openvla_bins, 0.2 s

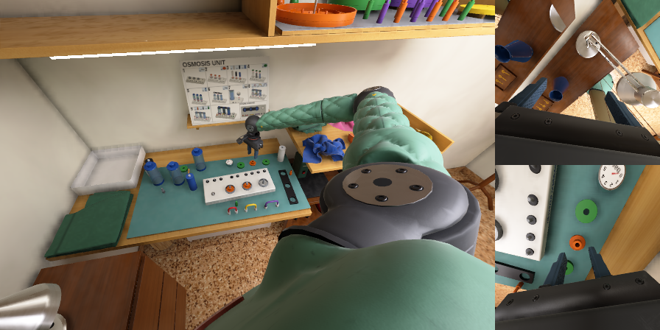R 30 -62 1087, 0 69 72, -69 -53 50, 42. L -643 303 154, 0 69 73, 73 -49 47, 110. Base. Head -43 46. Camera 836, 0 -69 -73

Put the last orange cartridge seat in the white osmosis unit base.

129 129 130 128 128 128 96 128 128 128 128 128 128 255 128 128 128 128 128
